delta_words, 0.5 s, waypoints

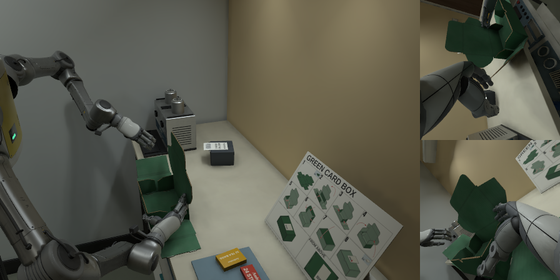R -172 752 1021, -32 8 95, 91 -25 33, 104, tips 8 -19 128, 27 135 123, 8 118 132, -5 118 129. L -288 681 1380, 46 74 49, -72 0 69, 52, tips 13 -17 134, 25 -84 135, 7 -85 136, -12 -85 132. Base. Camera 1651, 0 43 90, 100 1 0

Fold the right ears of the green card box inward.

R right 1 down 5 tipnear 1 tipleft 2t500501500i501504496m499499500r494497501 L right 1 open 1t500500500i500500500r500500500 B500500500
